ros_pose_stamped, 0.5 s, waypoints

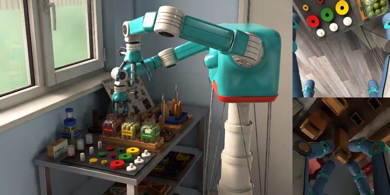R 580 -203 110, 0 -1 -100, 37 93 -1, 31, tips 0 -22 123, 22 0 123, 0 22 123, -22 0 123. L 479 104 369, 0 0 -100, 0 -100 0, 126, tips 0 73 123, 73 0 123, 0 -73 123, -73 0 123. Base. Camera 346 1711 732, 5 -96 -27, -100 -5 -1
right_pose: {position: {x: 0.5797, y: -0.2034, z: 0.1102}, orientation: {x: 0.188, y: 0.982, z: -0.005, w: 0.001}}
right_gripper: {position: 0.0308}
right_thumb: {thumb_x: 0.0000, thumb_y: -0.0217, thumb_z: 0.1227}
right_index: {index_x: 0.0221, index_y: 0.0000, index_z: 0.1234}
right_middle: {middle_x: 0.0000, middle_y: 0.0225, middle_z: 0.1233}
right_ring: {ring_x: -0.0219, ring_y: 0.0000, ring_z: 0.1234}
left_pose: {position: {x: 0.4793, y: 0.1044, z: 0.3690}, orientation: {x: 1.000, y: 0.000, z: -0.001, w: 0.000}}
left_gripper: {position: 0.1261}
left_thumb: {thumb_x: 0.0000, thumb_y: 0.0727, thumb_z: 0.1231}
left_index: {index_x: 0.0728, index_y: 0.0000, index_z: 0.1231}
left_middle: {middle_x: 0.0000, middle_y: -0.0728, middle_z: 0.1231}
left_ring: {ring_x: -0.0728, ring_y: 0.0000, ring_z: 0.1231}
base: {forward: 0.0000, left: 0.0000, turn_left: 0.000}

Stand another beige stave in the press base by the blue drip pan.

right_pose: {position: {x: 0.5796, y: -0.2032, z: 0.1014}, orientation: {x: 0.188, y: 0.982, z: -0.005, w: 0.001}}
right_gripper: {position: 0.0231}
right_thumb: {thumb_x: 0.0000, thumb_y: -0.0182, thumb_z: 0.1237}
right_index: {index_x: 0.0166, index_y: 0.0000, index_z: 0.1235}
right_middle: {middle_x: 0.0000, middle_y: 0.0175, middle_z: 0.1233}
right_ring: {ring_x: -0.0165, ring_y: 0.0000, ring_z: 0.1234}
left_pose: {position: {x: 0.4792, y: 0.1043, z: 0.3691}, orientation: {x: 1.000, y: 0.000, z: 0.000, w: 0.000}}
base: {forward: -0.0001, left: 0.0000, turn_left: -0.001}
